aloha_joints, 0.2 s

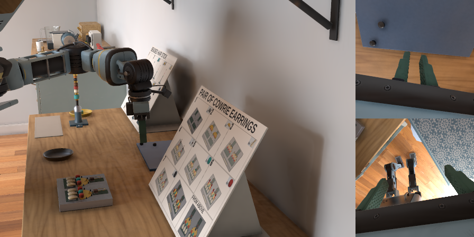R joints 149 52 -76 135 -50 102 -90, 289 -198 252, 0 0 -100, 0 -100 0, 110. L joints 132 69 -104 104 -88 86 -125, 490 405 62, 3 1 -100, 35 -94 0, 20. Torso joints 377. Base. Camera 982 -1059 530, -24 94 -26, 97 25 -2
[2.302, 1.206, -1.809, 1.821, -1.530, 1.499, -2.183, 0.18, 2.606, 0.902, -1.328, 2.348, -0.865, 1.775, -1.579, 1.00, 0.377, 0.000, 0.000, 0.000]

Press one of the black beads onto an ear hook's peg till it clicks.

[2.291, 1.245, -1.829, 1.695, -1.525, 1.494, -2.278, 0.18, 2.607, 0.902, -1.328, 2.347, -0.864, 1.776, -1.579, 1.00, 0.376, 0.000, 0.000, 0.000]
